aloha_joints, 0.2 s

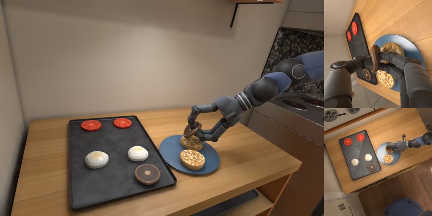R joints 65 79 -94 122 -20 -13 -105, 675 -346 951, 54 46 -70, -54 -46 -71, 1, tips 0 -16 159, 15 8 161, -15 7 161. Torso joints 829. Base. Camera 403 183 1282, 58 -71 -41, -72 -67 14
[1.129, 1.385, -1.644, 2.127, -0.355, -0.220, -1.833, 0.01, 0.000, -0.016, 0.159, 0.015, 0.008, 0.161, -0.015, 0.007, 0.161, 0.829, 0.000, 0.000, 0.000]

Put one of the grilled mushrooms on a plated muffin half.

[1.113, 1.379, -1.650, 2.116, -0.334, -0.220, -1.847, 0.00, 0.000, -0.013, 0.158, 0.015, 0.005, 0.160, -0.015, 0.005, 0.160, 0.829, 0.000, 0.000, 0.000]
